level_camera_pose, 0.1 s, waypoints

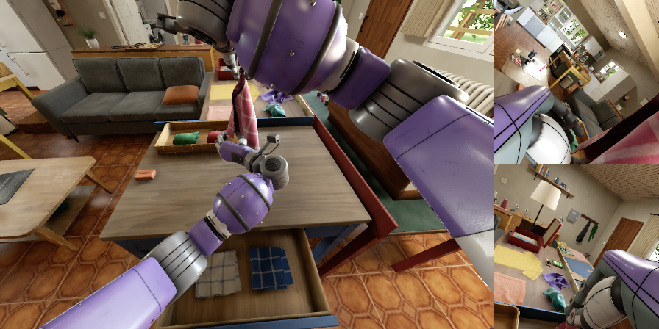R -26 132 467, 2 90 45, 31 -43 85, 0, tips 13 41 125, 21 46 124, 4 50 127, -13 47 122. L -53 326 466, -10 14 98, 99 -1 10, 29, tips 15 -25 125, 21 -68 125, 4 -69 126, -13 -69 122. Base. Head -5 45. Camera 1330, 0 71 71, 100 0 0
R494533367502590545531457585000t500500500i500500500m500500500r500500500 L487582366490514598599499510029t500500500i500500500m500500500r500500500 B500500500 E500500

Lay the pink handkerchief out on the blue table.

R494533367502590544531457585001t503519493i499493497m501491496r500501501 L486582367482514597598499518029t500500499 E500501
